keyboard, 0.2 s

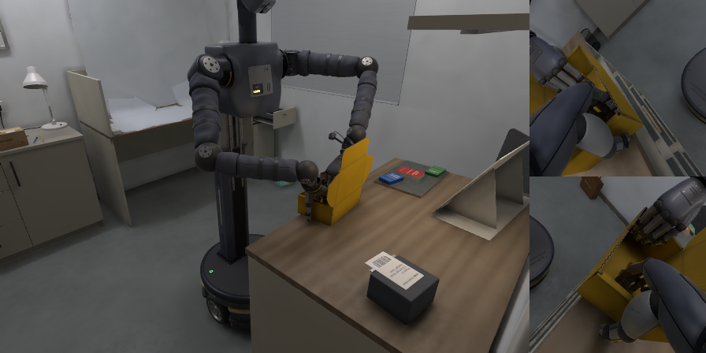R 171 604 969, 1 100 -3, 57 2 82, 70, tips 15 5 124, 21 89 126, 4 90 125, -13 90 122, -27 90 109. L 267 589 1130, 5 100 5, 77 -7 64, 24, tips 15 -27 124, 21 -67 125, 4 -65 125, -12 -62 122, -28 -64 109. Base. Camera 1442, 0 43 90, 100 1 0

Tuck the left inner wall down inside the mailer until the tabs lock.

L> d1 r1 k2 j2 x17 thumb 0 -4 -1 index 0 1 -1 middle 0 1 -1 little 0 2 0
